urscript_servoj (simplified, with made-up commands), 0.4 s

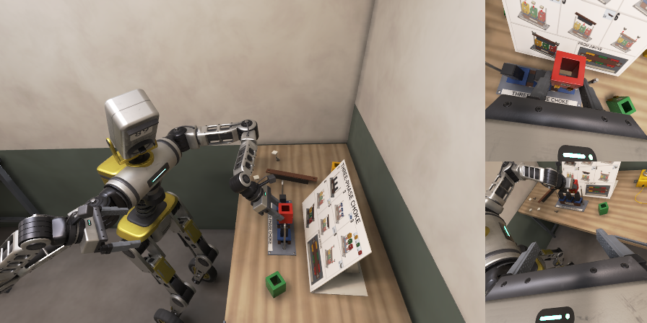R joints 94 109 -45 127 -30 79 -17, 246 -263 394, 38 72 -58, 83 -54 -13, 110. L joints 95 29 -97 105 -129 91 98, 543 130 163, 63 25 -74, 36 -93 -1, 52. Torso joints 420. Base. Camera 779 -536 988, -38 68 -63, 90 43 -8
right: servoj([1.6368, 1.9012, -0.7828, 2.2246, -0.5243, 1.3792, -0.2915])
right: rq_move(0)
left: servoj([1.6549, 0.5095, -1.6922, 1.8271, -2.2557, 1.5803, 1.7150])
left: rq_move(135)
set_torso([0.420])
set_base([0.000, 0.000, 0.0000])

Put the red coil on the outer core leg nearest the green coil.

right: servoj([1.6378, 1.9039, -0.7844, 2.2251, -0.5224, 1.3792, -0.2937])
left: servoj([1.6434, 0.4478, -1.6864, 1.7922, -2.2578, 1.5942, 1.7324])
left: rq_move(158)
set_base([0.000, 0.000, 0.0001])
